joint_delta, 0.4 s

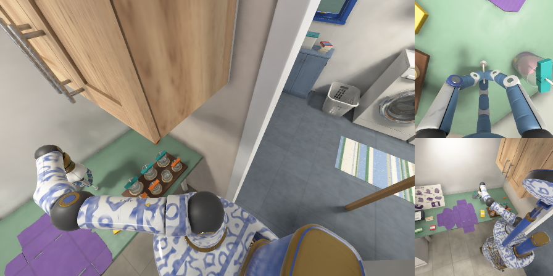R joints -42 83 -72 55 75 80 -12, 653 178 862, 0 1 -100, 100 2 0, 0, tips 0 -8 146, 7 4 146, -7 4 146. Torso joints 573. Base. Head -54 50. Camera -14 89 1593, 38 -52 -77, -81 -59 0

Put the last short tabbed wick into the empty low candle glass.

R428413455700472522379500t500502499i496498498m503499498 B500500500
